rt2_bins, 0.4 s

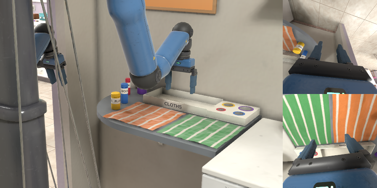R 543 -194 139, 0 0 -100, 0 100 0, 94. L 376 289 135, 31 0 -95, 0 100 0, 48. Base. Camera -819 -813 569, 83 48 -29, 51 -86 1

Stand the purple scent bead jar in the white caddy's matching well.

0 128 128 128 128 128 128 0 128 128 128 128 128 128 124 180 145 128
